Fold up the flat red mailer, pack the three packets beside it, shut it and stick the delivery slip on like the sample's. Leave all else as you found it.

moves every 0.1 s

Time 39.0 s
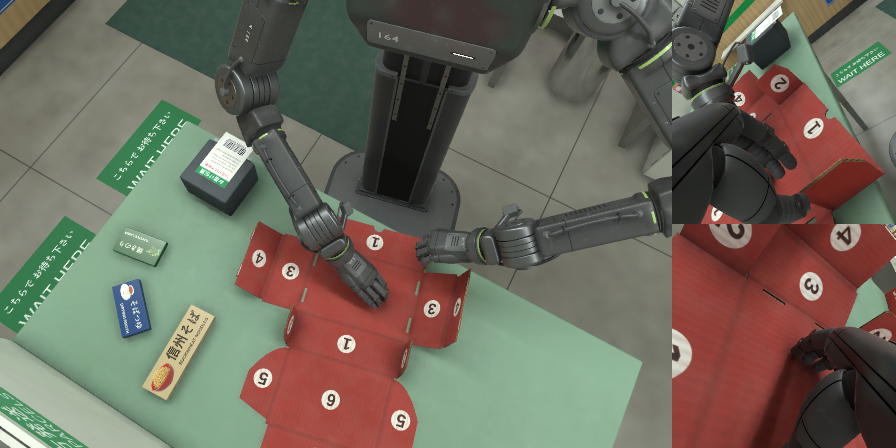C569 R514767323498600499581501442080t512483599i518598598m504599596r489601596l476597579e458704396 L550746331493600502596507474021t512478604i517445605m503444605r489443602l477442592e638668335

L498526500500500499500
L498519499l499500500
L499513499t500498500i500501500m500502500r500502500l499503500
Lt500496500i500503500m500504500r500504500l500505500
Lr500504500l500506500
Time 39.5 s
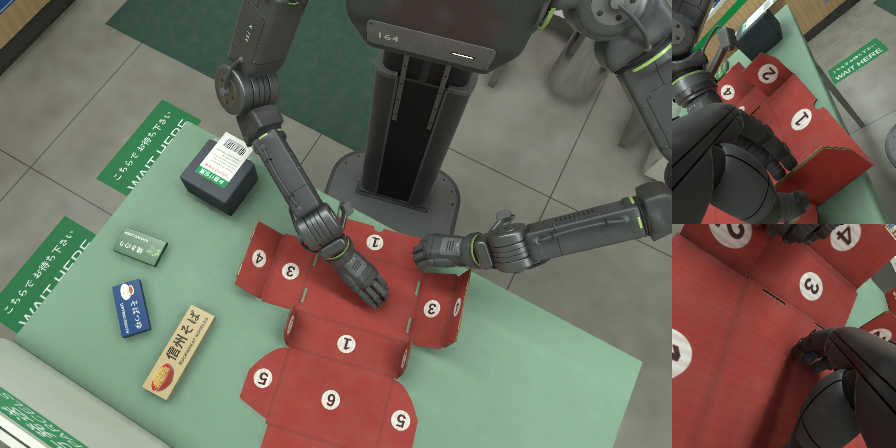C569 R514767323498600499581501442080t512483599i518598598m504599596r489601596l476597579e458704396 L549752332494600501596506474016t512475604i517446605m503447605r489446602l477445592e635672335

L500502498t500497500i500504500m500504500r500504500l500506500
Lt500497500i500504500m500504500r500504500l500506500
Lt500497500m500504500r500504500l500506499
Lt500497500i500504500m500504500r500505500l500506499
Lt500497500i500504500m500504500r500505500
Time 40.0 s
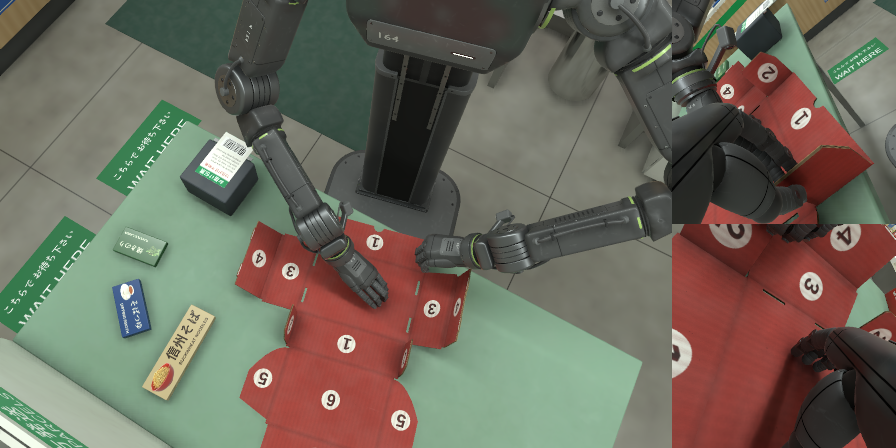C569 R514767323498600499581501442080t512483599i518598598m504599596r489601596l476597579e458704396 L549752332494600501596506474006t513471604i517452605m503453605r489453602l477455591e635672335

Lt500497500i500504500m500504500r500505500
Lt500496500i500504500m500504500r500504500
Lt500496500i500504500m500504500r500503500
Lt500495498i500502499m500501499r500503500l500502500
Lt502481492i499508496m500504497
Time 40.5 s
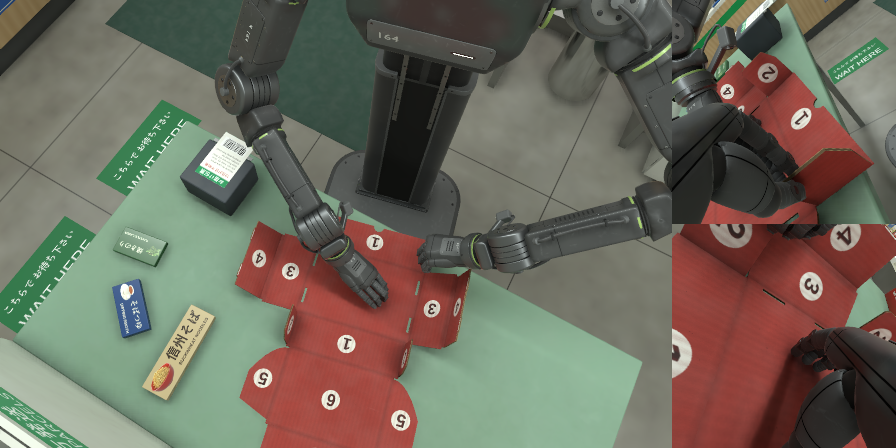C569 R514767323498600499581501442080t512483599i518598598m504599596r489601596l476597579e458704396 L549752332494600501596506474000t513468604i517456605m503455605r489458602l477457591e635672335

Lt504470483i499514492m501507495
Lt505469482i499517491m501510495
Li499518490r500501500l500501500
Lm500511494
L500500499
Li498518491
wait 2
L499500497500500499500
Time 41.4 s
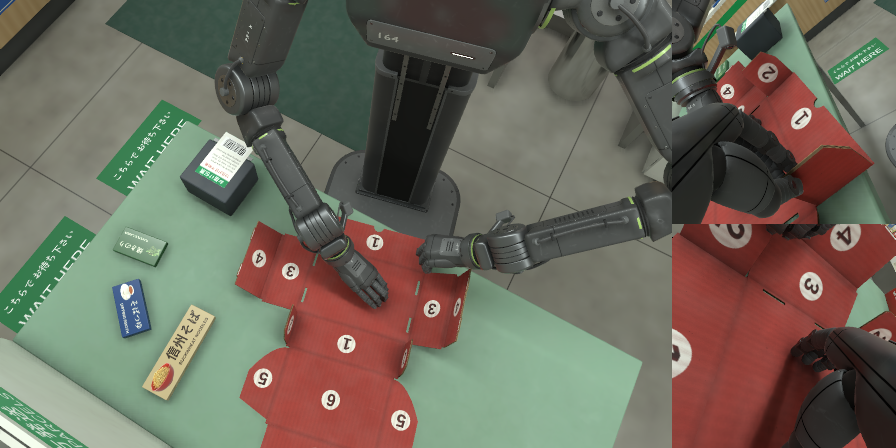C569 R514767323498600500581501442080t512483599i518598598m504599596r489601596l476597579e458704396 L549752332494600501596506474000t513465603i518455605m504455605r489460602l477458591e635672335

L497499495500500498500
L495499491499500496500
L492499488499500494500
L490501484498501493500e484501486
L489503481498503492500
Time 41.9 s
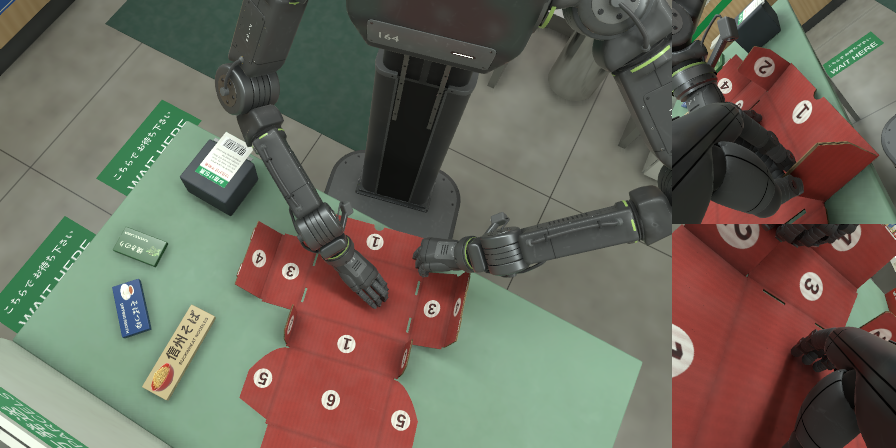C569 R514767323498600499581501442080t512483599i517598598m504599596r489601596l476597579e458704396 L547752329500600501596501473000t514465603i518455605m504455605r489460602l477458591e632672332

L488505478498505493500
L489508476498506494500
L489511476498507496500t502472484i498519490m500512493
Rt502518505m500499502 L490514477499508497500
L491516479499508499500
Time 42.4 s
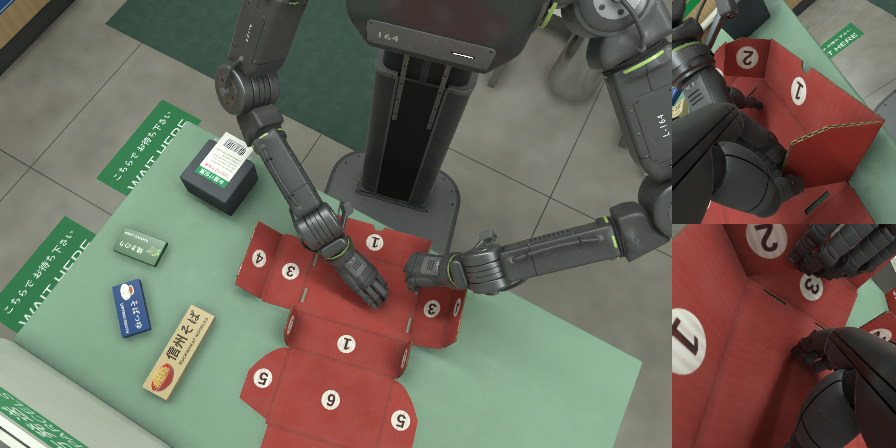C569 R514767324498600499581501442080t511483599i517598598m503599596r489601596l476597579e458704396 L543754321507600498594493465000t514465603i518455605m506455605r489460602l477458591e624674327

L492518481500509500500
L493519484501509502500
L494519487501508503500
L496518490501507504500
L497516492501505505500t502479489i499514493m497510494
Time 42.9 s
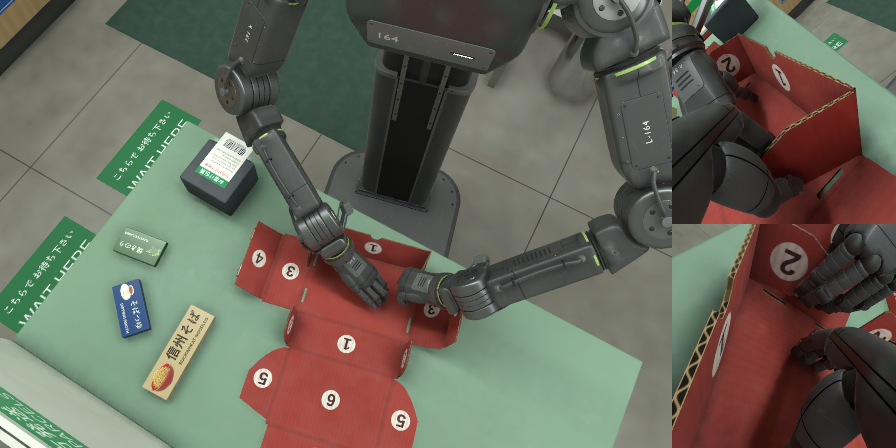C569 R514767323498600499581501442080t512483599i517598598m504599596r489601596l476597579e458704396 L540760316505600499589495455000t514465603i517455605m507455605r489460602l477458591e617677325

L498510495501504504500t500492497i500505498m499503498
L499504496t500501500i499499500m501499500r500499500l500499500
L500497498t500501500i498498500r500498500l500498500
L500489498t500501500i499498500m501498500r500497500l500497500
L501474497501500501500t500502500i500497500m501497500r500496500l500496500
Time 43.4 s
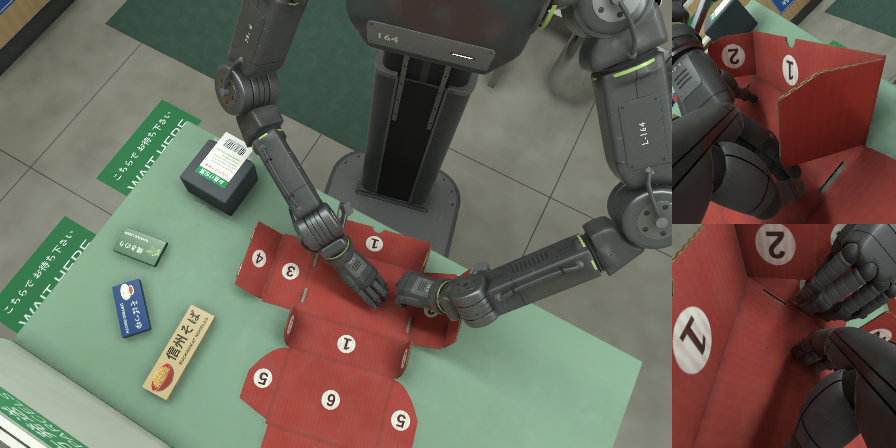C569 R514767323498600500581501442080t512483599i518598598m504599596r489601596l476597579e458704396 L540760315501600500588499452000t514467603i518454605m507454605r489458602l477457591e616678326

L502459496502501502500t499509501i500491500m500492500r500489500l499489500
L504453495504501504500t499512501i500489500m498489500r500486500l499485501e518477494
L504456491504500504500t499510501r500489500
L501471478503497503500m499495500r500492500l500492500
L496486462501492501500m498498500
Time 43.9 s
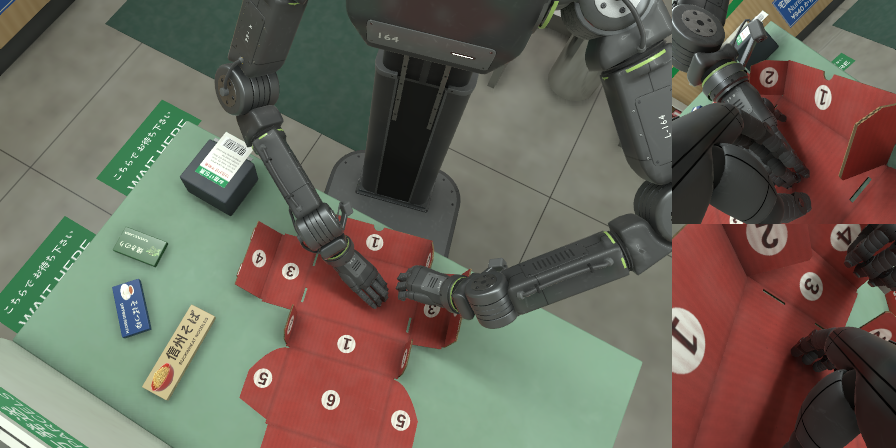C569 R514767323498600499581501442080t512483599i518598598m504599596r489601596l476597579e458704396 L541744312497600503588504452024t513478604i518442605m505442605r489443602l476441592e622671324

L491496444500487499500
L487500433499483498500t500501500
L487501436498484499500
L489503448498486499500t500498500i500502500m500503500r500503500l500503500
L493507467t500495499i500501500m500501500
